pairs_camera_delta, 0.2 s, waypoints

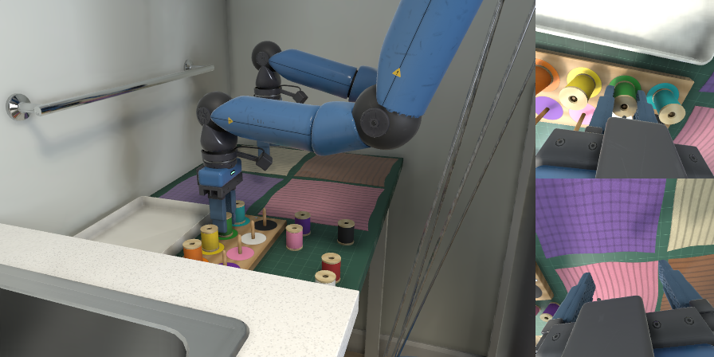R 5 -82 1159, 3 94 35, 27 -34 90, 94. L -88 87 907, 3 94 35, 35 -33 87, 32. Base. Camera 437, -3 -94 -35

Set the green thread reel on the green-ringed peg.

R: position x=+0 y=+0 z=+0 | L: position x=+1 y=+1 z=+0 rotation rx=+0.0 ry=+0.0 rz=-0.1 grip=+13 | base forward=+0 left=+0 turn_left=+0.0
